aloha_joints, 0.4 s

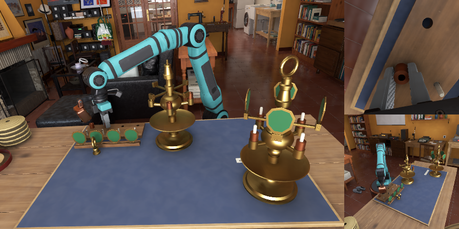R joints 36 14 90 0 76 0, 652 -431 892, 0 0 -100, 59 81 0, 20. Base. Camera 1421 155 1405, -83 -28 -47, -28 96 -8
[0.630, 0.240, 1.572, 0.000, 1.328, 0.000, 0.18, 0.000, 0.000, 0.000]

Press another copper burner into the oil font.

[0.628, 0.232, 1.532, 0.000, 1.377, 0.011, 0.00, 0.000, 0.000, 0.000]
